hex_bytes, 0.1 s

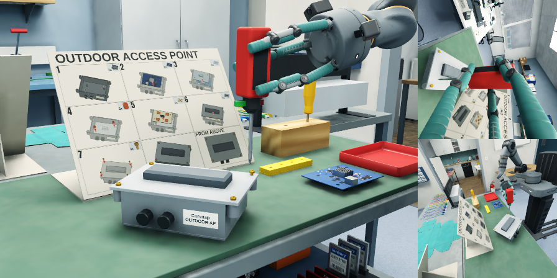R 70 51 683, -87 24 -44, 4 -84 -54, 60. Camera 314, 0 24 97, 100 -1 0

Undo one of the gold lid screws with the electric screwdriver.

89D8948BC800800800A6B
